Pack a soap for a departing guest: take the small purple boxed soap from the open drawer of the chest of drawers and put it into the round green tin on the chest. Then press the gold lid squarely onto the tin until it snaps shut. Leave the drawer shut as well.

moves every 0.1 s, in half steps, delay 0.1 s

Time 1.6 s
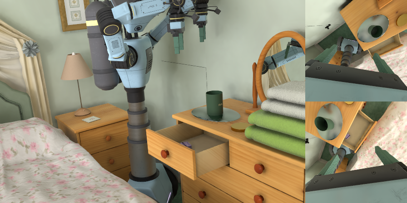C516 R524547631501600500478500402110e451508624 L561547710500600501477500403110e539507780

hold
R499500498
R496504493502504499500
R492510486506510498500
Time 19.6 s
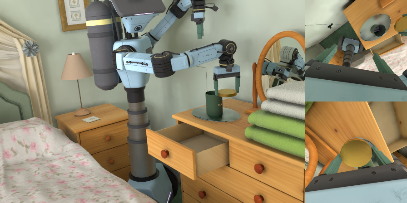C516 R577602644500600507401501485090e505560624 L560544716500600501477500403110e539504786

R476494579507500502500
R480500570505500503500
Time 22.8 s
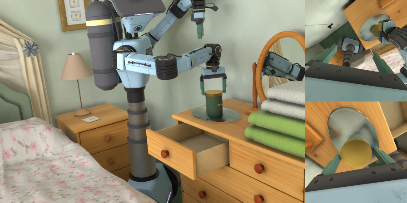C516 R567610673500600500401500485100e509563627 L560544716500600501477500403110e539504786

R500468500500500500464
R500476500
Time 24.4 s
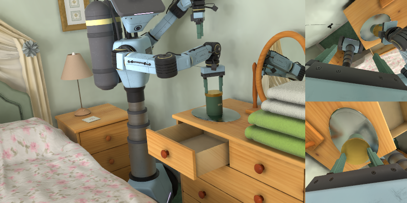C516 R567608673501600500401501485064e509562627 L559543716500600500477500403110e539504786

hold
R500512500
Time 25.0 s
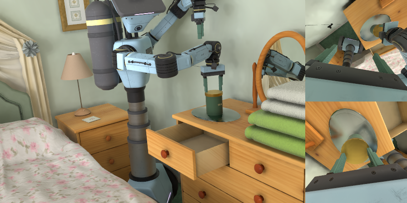C516 R566605672500600500401500485064e508561627 L560544716500600501477500403110e539504786

R436508449513526494500
R426526439517530493500
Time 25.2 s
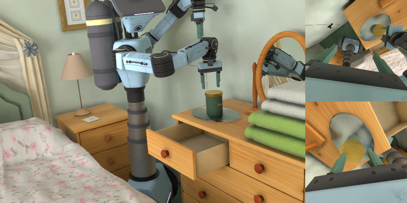C516 R562601669502600503401502490064e503560622 L559543716500600500477500403110e539504786

R424528440517532493500
R427526443517532493500
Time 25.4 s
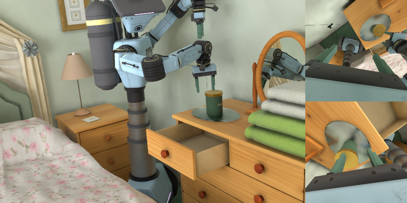C516 R556603664504600507400504498064e491562615 L560544716500600500477500403110e539504786

R429526443517530493500
R428526441517530493500
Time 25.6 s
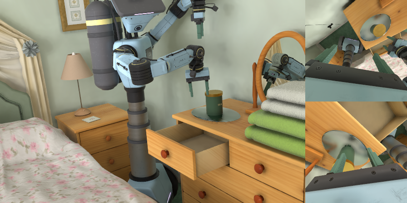C516 R546607656509599514401507514064e477563610 L560544716500600500477500403110e539504786

R428526441517530493503
R428526441517532493500
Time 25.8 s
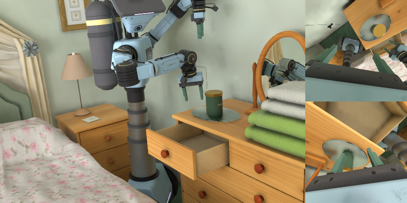C516 R540609651513597518403509523064e463562607 L560544716500600500477500403110e539504786

R428526441515532494503
R427526439515530494500e381468518
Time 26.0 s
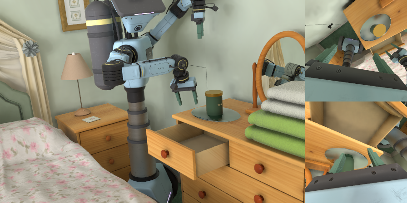C516 R530613643519595524408509538067e449560606 L560544716500600500477500403110e539504786

R427526439516530491500e388474528
R430528440516530491500e399476534
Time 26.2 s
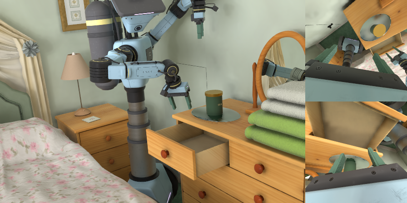C516 R522616636525593526413509549069e436556608 L560544716500600500477500403110e539504786

R430532440517532493503e412474536
R432536442517532493500
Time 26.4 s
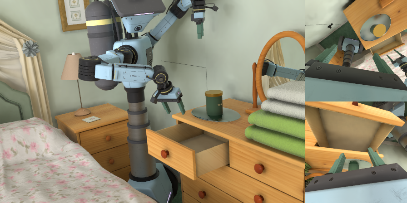C516 R514619629531590529420509559069e424554612 L559543716500600500477500403110e539504786

R433544444517530493500
R438554448517530493500
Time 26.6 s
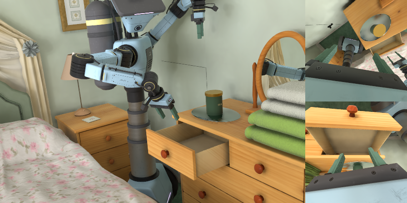C516 R509622625536588530426507567072e416551616 L559543716500600500477500403110e539504786

R444564455515530494500
R456578466511524495500
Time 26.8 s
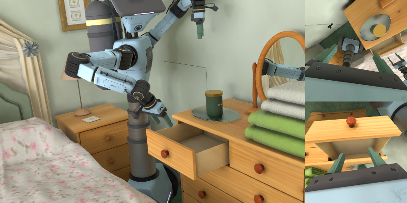C516 R500628617543584532436503577072e412551619 L560544716500600500477500403110e539504786

R469586477507514496500e505532495
R482588488504508499500e515536488
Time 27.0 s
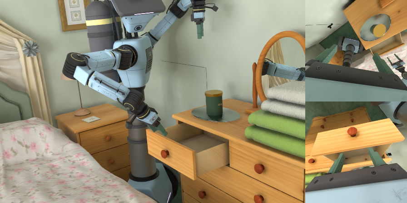C516 R496634614547582532443501582072e410552620 L560544716500600500477500403110e539504786

R495580497
R508568506
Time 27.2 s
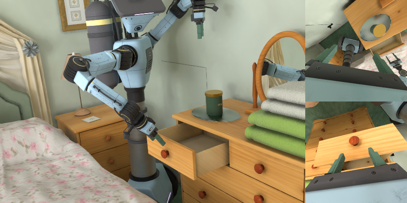C516 R493647612550581531447500585072e412556618 L560544716500600500477500403110e539504786

R520552513
R528530517
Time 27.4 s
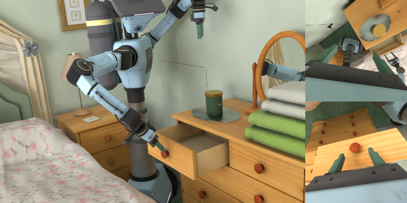C516 R494654612550581531447500585072e416559616 L560543716500600500477500403110e539504786

R528512517
R515504510
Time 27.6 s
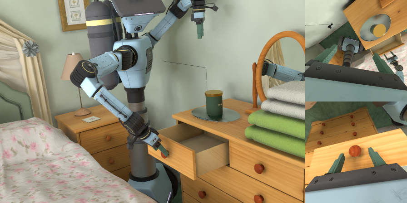C516 R497658614550581531447500585072e420560614 L560543716500600500477500403110e539504786

hold
R500500500
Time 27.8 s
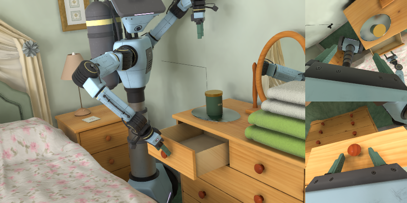C516 R499659615550581531447500585072e421560613 L560544716500600500477500403110e539504786

hold
R503500503
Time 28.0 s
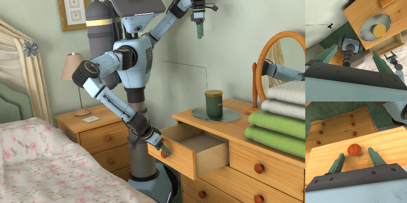C516 R499659615550581531447500585072e422560613 L560544716500600501477500403110e539504786

R515500508
R528500517
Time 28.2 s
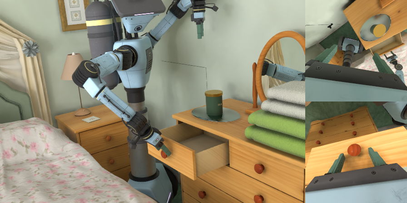C516 R499659616550581531447500585072e422560613 L560544716500600501477500403110e539504786

R545500527
R570500543
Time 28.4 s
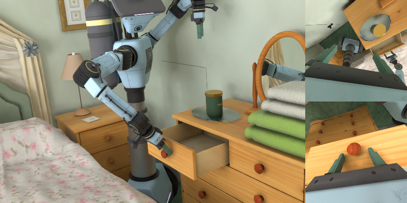C516 R500659616549581531447500585072e423560613 L559543716500600501477500403110e539504786

R587500555
R593500560
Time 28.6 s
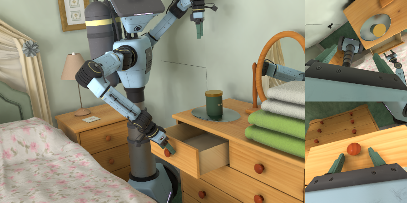C516 R504659619549582530447500585072e428560611 L559543716500600501477501403110e539504786

R595498561
R597498561
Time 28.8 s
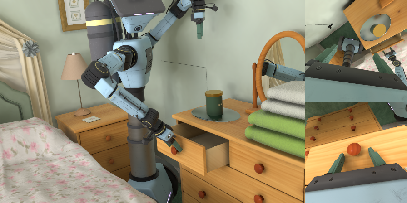C516 R514659625549582530447500585072e434562609 L559543716500600501477501403110e539504786

R593498560
R586498556
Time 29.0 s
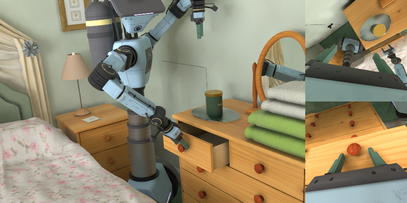C516 R523659630548582530447500585072e442564607 L559543716500600501477501403110e539504786

R573496549e567512496
R563496543e562510500
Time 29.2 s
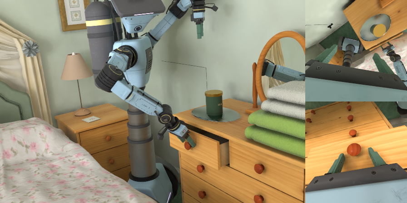C516 R531659635548582530447500585072e449566607 L559543716500600501477501403110e539504786

R553496535e552504500
R541496528e538506502
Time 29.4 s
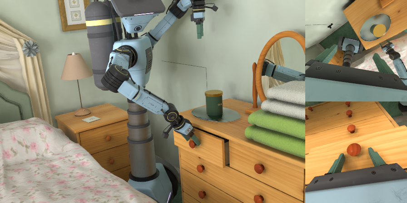C516 R536659639548582530447500585072e455566607 L559543716500600501477501403110e539504786

R533496522
R528496519
